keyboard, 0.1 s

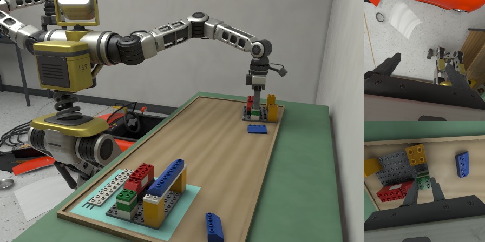R 283 378 1122, 0 100 0, -20 0 -98, 31. L -633 199 1604, 0 100 0, 92 0 -38, 110. Base. Camera 1272, 0 37 93, 100 0 0

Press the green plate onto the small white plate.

R> z13
